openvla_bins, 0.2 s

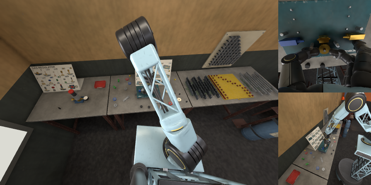R 105 9 1021, 9 55 83, 100 -4 -8, 27, tips 0 -27 158, 30 95 176, 0 23 161, -30 103 173. Base. Camera 1771, 0 -56 -83

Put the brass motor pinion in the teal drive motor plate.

128 128 128 128 128 128 48 128 126 128 128 128 128 128 132 129 128 128 128 128 128 128
